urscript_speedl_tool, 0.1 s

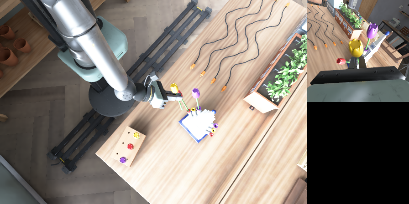R 92 755 234, 90 43 2, 24 -46 -85, 5. Base. Camera 1038, -1 96 27, 100 1 0

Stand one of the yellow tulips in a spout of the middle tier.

speedl(in_tool([0.054, -0.030, 0.123, 0.08, 0.13, -0.26]), a=5)
rq_move(255)
set_base([0.000, 0.000, 0.00])
